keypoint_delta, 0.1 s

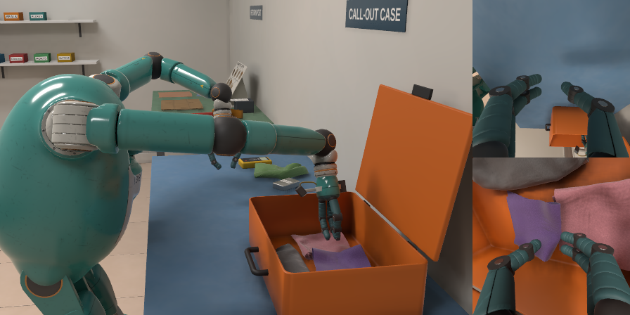R 245 548 1228, 11 93 -36, -10 37 92, 30, tips 0 -25 146, 12 23 147, -12 23 147. L -39 484 1644, 6 94 -34, 99 -1 15, 30, tips 0 24 146, 12 -23 147, -12 -23 146. Base. Camera 1419, 0 27 96, 100 1 0

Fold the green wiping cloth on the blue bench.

R498481492503504506499503515t500500500i500500500m500500500 L500500500504500501496500499t500500500i500500500m500500500
